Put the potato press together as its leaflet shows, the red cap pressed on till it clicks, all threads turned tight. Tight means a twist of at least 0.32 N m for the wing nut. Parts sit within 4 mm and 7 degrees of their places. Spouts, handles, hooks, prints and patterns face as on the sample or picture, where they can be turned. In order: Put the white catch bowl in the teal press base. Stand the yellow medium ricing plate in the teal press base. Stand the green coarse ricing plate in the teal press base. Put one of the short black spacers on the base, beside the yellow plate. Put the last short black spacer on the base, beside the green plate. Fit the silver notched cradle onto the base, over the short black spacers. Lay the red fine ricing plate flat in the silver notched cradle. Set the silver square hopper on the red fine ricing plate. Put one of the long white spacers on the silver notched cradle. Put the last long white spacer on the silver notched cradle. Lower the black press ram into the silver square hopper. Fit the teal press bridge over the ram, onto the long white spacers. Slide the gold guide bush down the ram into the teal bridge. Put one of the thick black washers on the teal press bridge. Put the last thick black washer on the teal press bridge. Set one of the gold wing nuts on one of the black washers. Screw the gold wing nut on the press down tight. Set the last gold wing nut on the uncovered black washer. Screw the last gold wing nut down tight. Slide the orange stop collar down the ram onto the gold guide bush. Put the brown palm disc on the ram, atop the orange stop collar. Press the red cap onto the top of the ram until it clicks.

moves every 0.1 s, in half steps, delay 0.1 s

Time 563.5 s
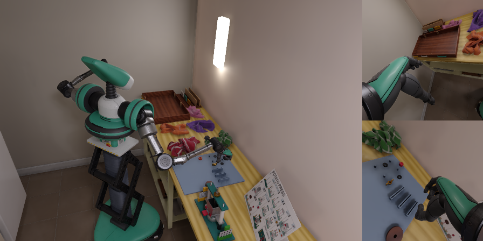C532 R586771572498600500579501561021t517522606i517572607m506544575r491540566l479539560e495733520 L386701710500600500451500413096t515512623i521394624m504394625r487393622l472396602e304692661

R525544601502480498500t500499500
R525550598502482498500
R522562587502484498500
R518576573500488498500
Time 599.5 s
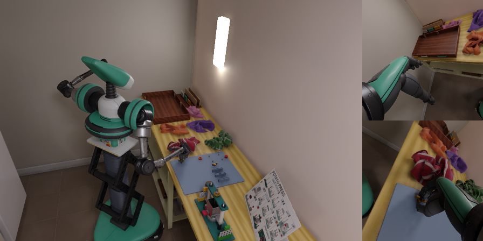C532 R517803605499600500494500600022t515527624i521565625m504563625r487564621l472566609e462748523 L386701710500600500451500413096t515512623i521394624m504394625r487393622l472396602e304692661

Rt500503500i500496500m500495500r500495500l501495500
Rt500503500i500496500m500495500r500495500l500495500
Rt500503500i500496500m500495500r500495500l500495500
Rt499504500i500496500m500495500r500495500l500495500
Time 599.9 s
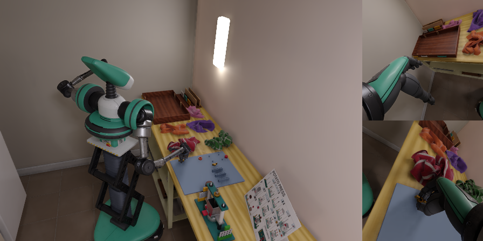C532 R517802605499600500494500600013t516530624i521560625m504557625r487558621l472559609e462748523 L386701710500600500451500413096t515512623i521394624m504394625r487393622l472396602e304692661

Rt499499500i500496500m500499500r500495500l500495500
Rt500502499i500499499m500499499r500496500l500497500
Rt501507498i500498499m500498499
Rt501511497i500497499m500498499
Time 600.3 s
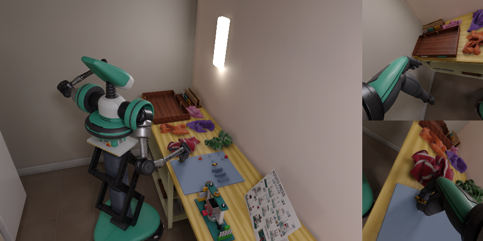C532 R517802605499600500494500600013t515530624i521559625m504556625r487553622l472555609e462748523 L386701710500600500451500413096t515512623i521394624m504394625r487393622l472396602e304692661

Rt501508498i500497499
Ri500496499m500497499r500499500
Ri500495499
hold
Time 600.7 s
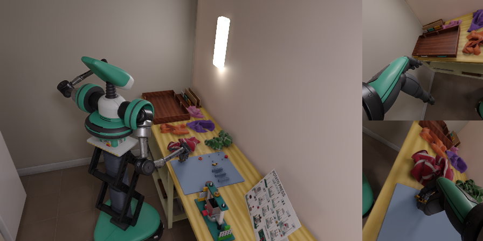C532 R517802605499600500494500600010t516532624i521559625m503555625r487552622l472555609e462748523 L386701710500600500451500413096t515512623i521394624m504394625r487393622l472396602e304692661

hold
R500472498
R503444492500502500500
R514434465500508500500e492488479
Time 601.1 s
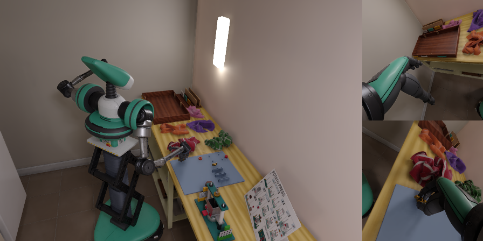C532 R517797605499600500494500600010t516532624i521559626m503555625r487552621l472555609e463747521 L387701710500600500451500413096t515512623i521394624m504394625r487393622l472396602e304692661

R525436437500512500500e483484470
R532444417500516500500t500508498i499494498
R537452408500520500500t500509498
R540454402500522500500t501510497i499493497m501497498
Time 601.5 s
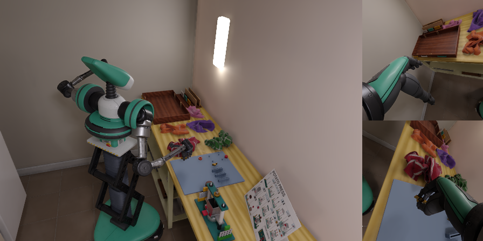C532 R523785589499600501506499600010t515532624i521559626m503555625r487552621l472555609e458743514 L386701710500600500451500413096t515512623i521394624m504394625r487393622l472396602e304692661

R540454402500520500500t501511497m501496498r500499500l500498500
R539456404500520502500i500492497
R539456404500520502500
R539456404498520500500
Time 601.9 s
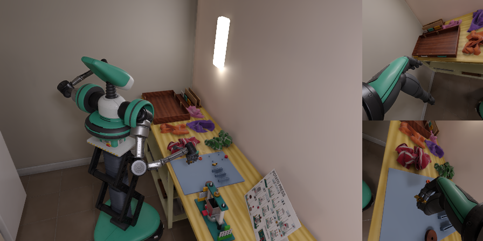C532 R532775568499600502521498598010t516532624i521559625m504555625r487551621l472553609e455738509 L386701710500600500451500413096t515512623i521394624m504394625r487393622l472396602e304692661

R540456402498520500500
R539454404498520500500
R539454404500520500500
R539456404500522500500
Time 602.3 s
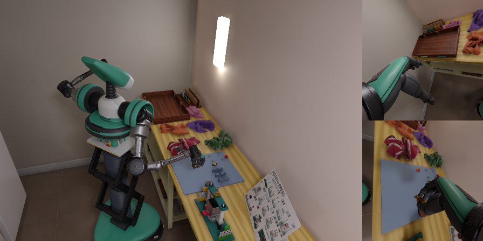C532 R540765547499600502536499593010t516532624i522559625m504555625r487551621l472553609e455734505 L386701710500600500451500413096t515512623i521394624m504394625r487393622l472396602e304692661

R540456402498520500500t501509498i499493498m500496499
R540456402498520500500t501511498i499492498
R539454404500520500500
R537456406500520500500t501511497
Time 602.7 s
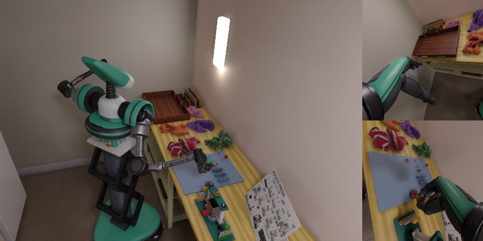C532 R549756526499600502550499587010t516532625i521559626m504555626r487551621l472553609e460730501 L386701710500600500451500413096t515512623i521394624m504394625r487393622l472396602e304692661

R537456408498520500500
R534462415498518500500
R531470427498516500500
R523484444498512500500
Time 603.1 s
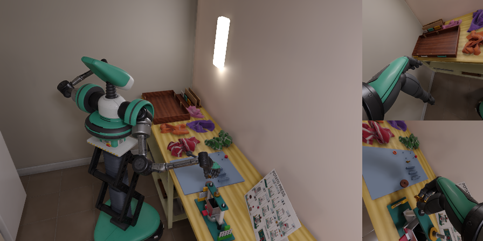C532 R556748508499600502561499579010t516533624i521559626m504555626r487551621l472553609e466724498 L386701710500600500451500413096t515512623i521394624m504394625r487393622l472396602e304692661

R515494459498508500500
R508500479t501509497i499493497
Rt501507498i499494498m500497499
hold
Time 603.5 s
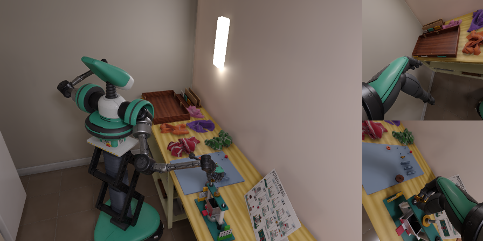C532 R558747502499600502564499577010t516532624i521559625m504555626r487551621l472553609e468722498 L387701709500600500451500413096t515512623i521394624m504394625r487393622l472396602e304692661

hold
R500500500500502500500t500508498
hold
hold
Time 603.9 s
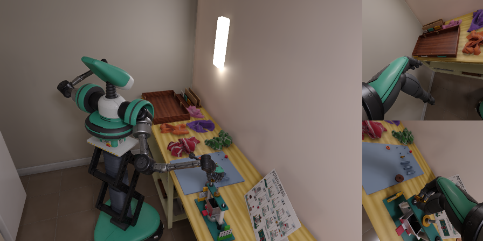C532 R558747502499600502564499577010t516532624i521559626m503555626r487551621l472553609e468722498 L386701710500600500451500413096t515512623i521394624m504394625r487393622l472396602e304692661

hold
R500504500
R500508500
R500512500
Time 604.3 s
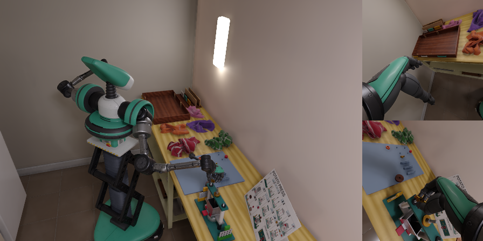C532 R558748502499600502564499577010t516532624i521559626m503555626r487551621l472553609e467723498 L386701710500600500451500413096t515512623i521394624m504394625r487393622l472396602e304692661

R500512500502500498500
R500512500
R500510500
R500510500
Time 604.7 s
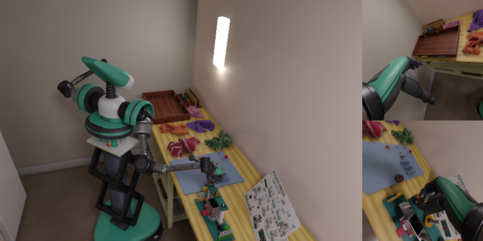C532 R558751502500600503564498577010t516532624i521559626m503555626r487551621l472553609e467724498 L386701710500600500451500413096t515512623i521394624m504394625r487393622l472396602e304692661

R500512500
R500512500
R500510500
R500500500t500509497i500493497
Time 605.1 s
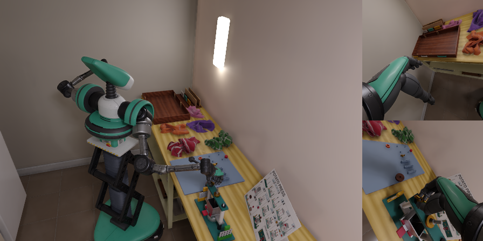C532 R558753502500600503564498577010t516532624i521559626m503554626r487551621l472553609e467725499 L386701710500600500451500413096t515512623i521394624m504394625r487393622l472396602e304692661

R500498500t500510497m501497498
hold
hold
Ri499493498
hold
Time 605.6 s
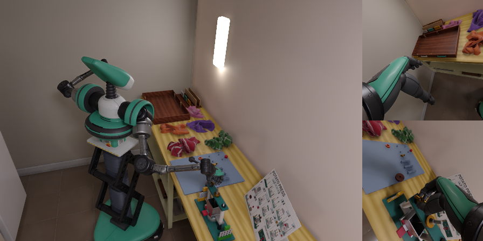C532 R558753502500600503564498577010t516532624i521559625m504555625r487551621l472553609e467725499 L387701709500600500451500413096t515512623i521394624m504394625r487393622l472396602e304692661

Rt500509498i499493498m500497499
Rt500504499i500497499m500499499
Rt500499500i501500500m500501500
Ri500501500r500501500l500501500
Rt500498500i500502500m500502500r500502500l500502500
Rt500498500i500502500m500502500r500503500l500503500
Rt500496500i500504500m500504500r500505500l500505500
Rt500492500i500509500m500514500r500510500l500514500
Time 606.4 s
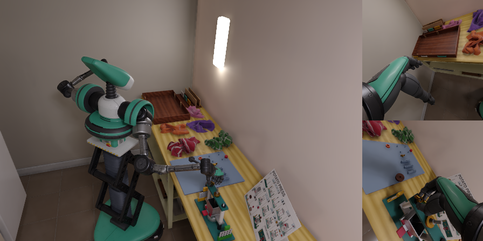C532 R558753502500600503564498577016t515529624i521562626m504558626r487554621l472555609e467725499 L386701710500600500451500413096t515512623i521394624m504394625r487393622l472396602e304692661

Rt500488500i500514500m500518500r500522500l500521500
Rt500491500i500510500
Rt500496500r500511500l501510500
Rr500503500
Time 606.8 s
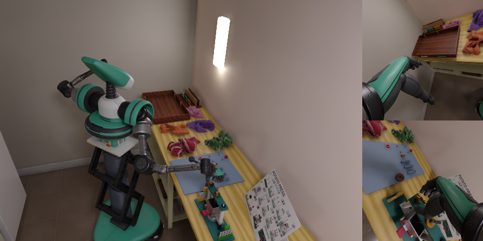C532 R558753502500600503564498577042t515518624i521575626m504575626r487575622l472576609e467725499 L386701710500600500451500413096t515512623i521394624m504394625r487393622l472396602e304692661

Rr500501500
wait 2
R498498516
R498494536
R503494545
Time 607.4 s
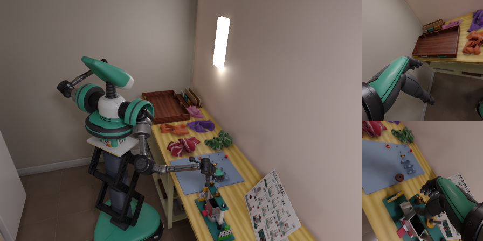C532 R558752503500600503564498577043t515518624i521575626m504576626r487576622l473578609e466725499 L387701709500600500451500413096t515512623i521394624m504394625r487393622l472396602e304692661

R513498544
R527500531
R538500517
R540500499t500505500
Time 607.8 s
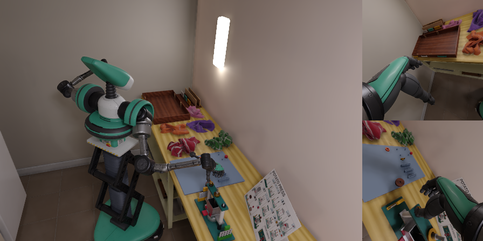C532 R561752512500600502564498577047t516513625i521575626m504576626r487576622l473578609e470726500 L386701709500600500451500413096t515512623i521394624m504394625r487393622l472396602e304692661

R538500482t497507500
R526500467t492508499
R511502457t490505499
R491504459500498500500t491500499
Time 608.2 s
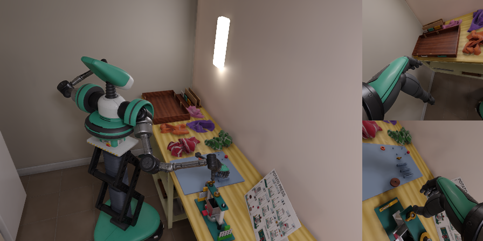C532 R567751508500600502564498576039t519522624i521575626m504576626r487576622l473578609e475723500 L386701710500600500451500413096t515512623i521394624m504394625r487393622l472396602e304692661

R472502465t493497500
R462502482t496494500
R458502499t498492501
R464500518t501492501
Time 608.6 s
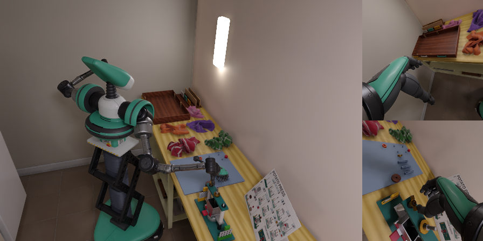C532 R562752503500600502564498577038t510523623i521575626m504576626r487576622l473578609e469724499 L387701709500600500451500413096t515512623i521394624m504394625r487393622l472396602e304692661

R476500533t503493501
R497500540t505496501
R514500538t507499501
R529500528t508502500
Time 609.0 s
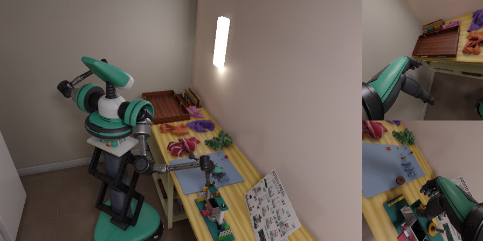C532 R558752509500600502564498577048t509513624i521575626m504576626r487576622l473578609e466726500 L386701709500600500451500413096t515512623i521394624m504394625r487393622l472396602e304692661

R541500515t507506500
R541500497t504509500
R537498480t498512499
R524500467t494510499
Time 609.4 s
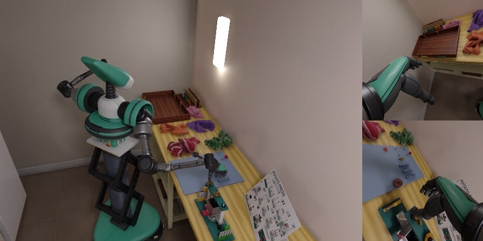C532 R565752511499600503564499577048t526512625i521575626m504576626r487576622l473578609e474725501 L386701710500600500451500413096t515512623i521394624m504394625r487393622l472396602e304692661

R511500457t488508499
R491502457t487503500
R474504465t488497501
R462504482t490492501
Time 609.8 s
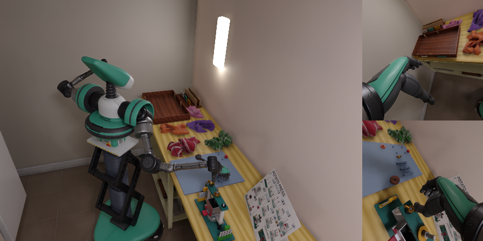C532 R566752506500600503564498577033t520528623i521575626m504576626r487576622l473578609e475724500 L386701710500600500451500413096t515512623i521394624m504394625r487393622l472396602e304692661

R458502501t494489501
R465500520t498489501
R480500536t502491501e476508501
R501500540t505494501
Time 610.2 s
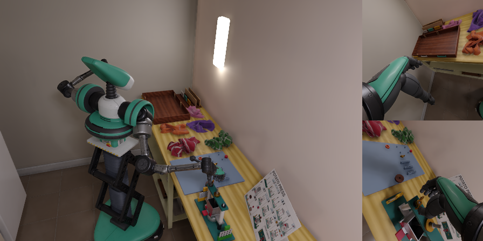C532 R559752506500600502564498577043t507518624i521575626m504576626r487576622l473578609e466726500 L387701709500600500451500413096t515512623i521394624m504394625r487393622l472396602e304692661

R518500536t508498501
R533500524t509503501
R541500511t508508500
R541500495t503512500
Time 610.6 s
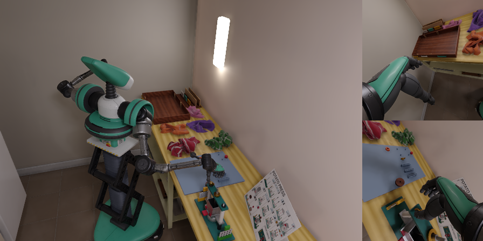C532 R562753512499600502564499577054t517506625i521575626m504576626r487576622l473578609e471726500 L386701709500600500451500413096t515512623i521394624m504394625r487393622l472396602e304692661

R537500478t497514499
R522500462t493512499
R507500455t487509499
R487502458t486502500
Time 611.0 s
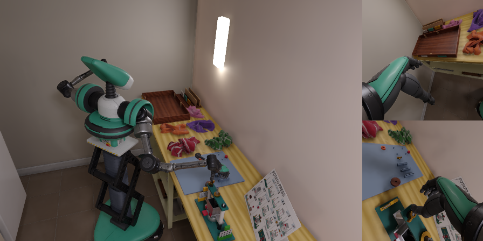C532 R567752508499600503564498577037t526524623i521575626m504576626r487576622l473578609e475724500 L386701710500600500451500413096t515512623i521394624m504394625r487393622l472396602e304692661

R469504468t487496501
R459504485t489491501
R459502505t494488502
R469502525t499488501
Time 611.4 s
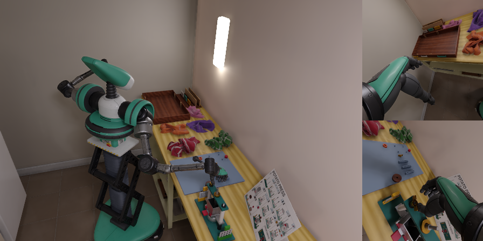C532 R561753504500600502564498577035t508526623i521575626m504576626r487576622l473578609e469725499 L387701709500600500451500413096t515512623i521394624m504394625r487393622l472396602e304692661

R484500536t504491501
R504500539t507494501
R522500535t509498501
R536500522t509502501
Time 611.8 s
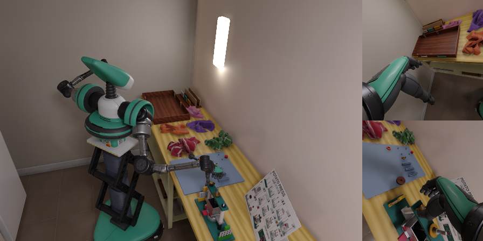C532 R559753510500600502564499577050t509511624i521575626m504576626r487576622l473578609e468727500 L386701709500600500451500413096t515512623i521394624m504394625r487393622l472396602e304692661

R543500507t507507500
R540500488t503511500
R533500472t496513500
R519500460t493511500
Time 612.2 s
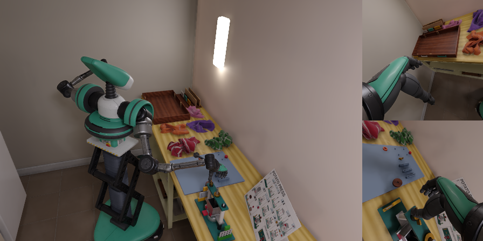C532 R566753511499600503564499577048t528513624i521575626m504576626r487576622l473578609e474725501 L386701710500600500451500413096t515512623i521394624m504394625r487393622l472396602e304692661

R503500454t486508500
R484502460t483501500
R469502470t482493501
R461502485t483485501
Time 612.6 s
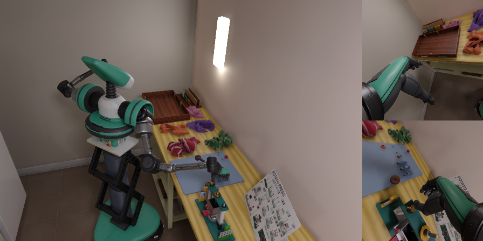C532 R565753505500600503564498577025t523536621i521575626m504576626r487576622l473578609e472725500 L387701710500600500451500413096t515512623i521394624m504394625r487393622l472396602e304692661

R460504501t485477503
R470506517t490472503
R485508526t496468504
R494508521t499468503
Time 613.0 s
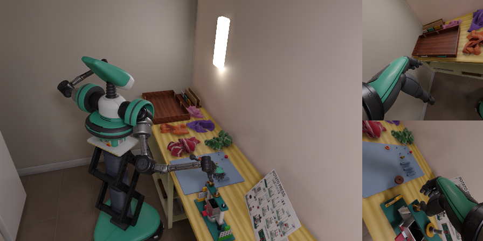C532 R560752507501600502564498577026t506535620i521575626m504576626r487576622l473578609e468727500 L387701710500600500451500413096t515512623i521394624m504394625r487393622l472396602e304692661

Rt507470503
Rt512472503
Rt514474502
R493512489t514478502i500498500m500498500r500499500
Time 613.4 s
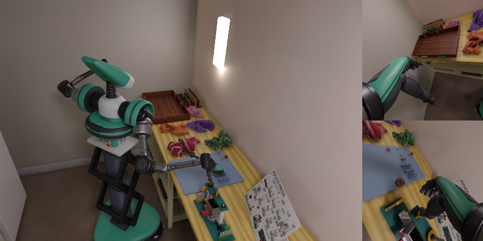C532 R559752511501600502563498578040t504520622i521575626m504576626r487576622l473578609e467727501 L387701710500600500451500413096t515512623i521394624m504394625r487393622l472396602e304692661

R488514479500510502500t510497502i500495500m500495500r500495500l500496500e482500496
R486514468500522502500t505505501i500495500m500495500
R487502470500526500500t499509500i500495500m500494500r500495500l500496500
R489500475500522500500t498508500r500497500l500496500
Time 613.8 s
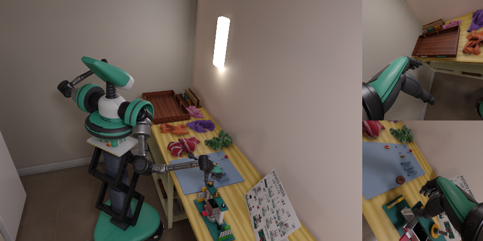C532 R557754508499600502569499573042t517515625i521571626m504572626r487572622l473575609e464728500 L387701709500600500451500413096t515512623i521394624m504394625r487393622l472396602e304692661

R492500483500516500500t498505500r500498500
Rt498502500
Rt499503499r500497500l500497500
R502500498t499504499r500499500l500499500
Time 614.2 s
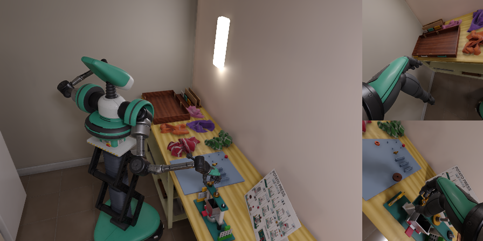C532 R555754504499600502577499564032t516522625i521568626m504568626r487569621l473571609e460728501 L386701710500600500451500413096t515512623i521394624m504394625r487393622l472396602e304692661

Rt499503499i500498500m500498500r500499500
Rt498502500i500494500m500495500r500495500l500495500
Rm500494500
Ri500494500m500494500r500495500l500495500
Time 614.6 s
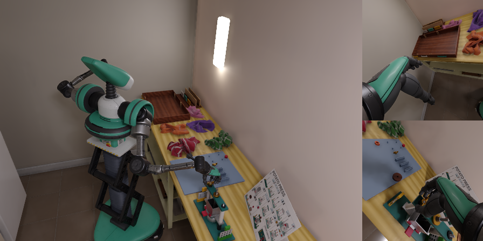C532 R555754504499600502577499564028t516522625i521564626m504566626r487566622l472567609e460728500 L386701710500600500451500413096t515512623i521394624m504394625r487393622l472396602e304692661

Ri500494500m500493500r500494500l500494500
Rt499502499i500494500m500493499r500494500l500494500
Ri500494500m500492499r500494500l500494500
Ri500494500m500492499r501494500l500494500
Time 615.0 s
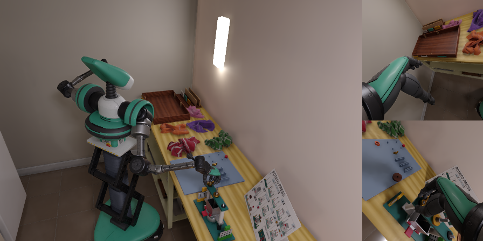C532 R556754505499600502577499564023t516521625i521558626m504562627r487560622l472561610e460728500 L386701710500600500451500413096t515512623i521394624m504394625r487393622l472396602e304692661

Ri500494500m500492499r501494499l500494500
Rt499504500m500493498r500493499l500495500
Rt499516497i499493497m500493496r500495499l500498500
Rt501527493i499488495m500489495
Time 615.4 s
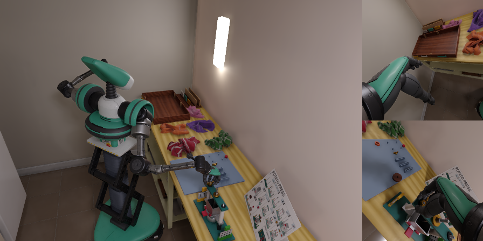C532 R556754505500600502577499564017t517522625i521551626m504558627r487552622l472553610e461728501 L386701710500600500451500413096t515512623i521394624m504394625r487393622l472396602e304692661

Rt501530490i499486493m500487494r500495500l500497500
Rt501520492i499490495r500496500l500496500
Rt502518493i499487494m501487495
Rt502518493i502485494
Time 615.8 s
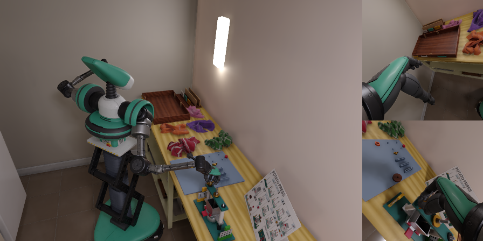C532 R556754505499600502576499565000t516539621i517548624m503555626r487548622l472551610e461728501 L387701710500600500451500413096t515512623i521394624m504394625r487393622l472396602e304692661

Rt502518493i500484493m502487495
R498500498500500500500t502518492m501486494
Rt502519492m501486494
Rt502520492m501486494
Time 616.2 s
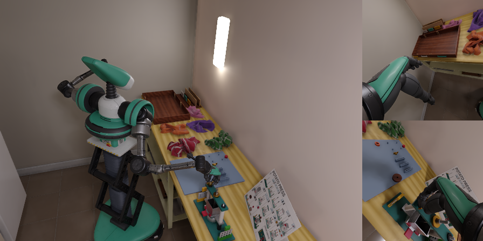C532 R556754505500600502576499565000t516540622i522547624m504553627r487547621l472549610e461728501 L387701710500600500451500413096t515512623i521394624m504394625r487393622l472396602e304692661

hold
Rt503520491
Rt502517493i497488494m502489494r500502501l500502500
Rt501504498i499500499m501500497r498510501l499508501
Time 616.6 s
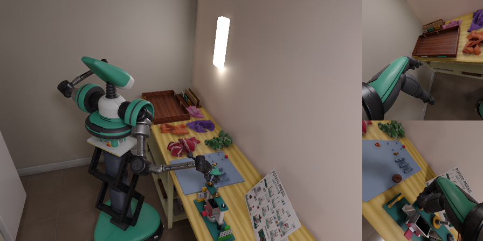C532 R556754506500600502576499565000t515541622i522547625m502552628r487547621l472549610e461728501 L387701710500600500451500413096t515512623i521394624m504394625r487393622l472396602e304692661

Rt500489501i500515501m500512498r500519501l499520501
Rt499483502i500519501m500515498r499520501l501519499
Rt499483503i501516501m500513499r501515500l501513499
Rt498488502i499509500m501511499r501509499l501505499
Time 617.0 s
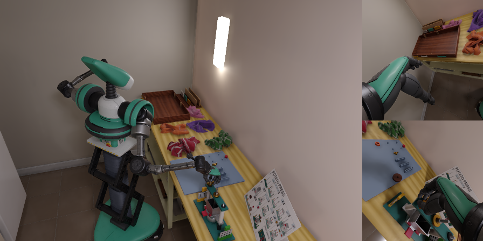C532 R556754505500600502576499564017t516531623i522563626m504564625r486565622l472568610e461728500 L386701710500600500451500413096t515512623i521394624m504394625r487393622l472396602e304692661

Rt498491502m501505500r501503499
Rt498495501m501500500r501500500
Rm500498501r500498500
R500500498t498499500
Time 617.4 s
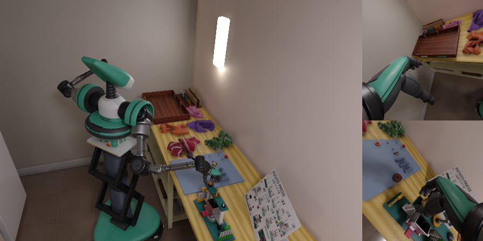C532 R556754505500600502576499564032t516522625i521569626m504571625r488570621l472571609e461728501 L387701710500600500451500413096t515512623i521394624m504394625r487393622l472396602e304692661

Rt498500500m499499500
Rt498501500
Rm500499500
R500500498500492500500t498502500
R499500494498478502500t497502499
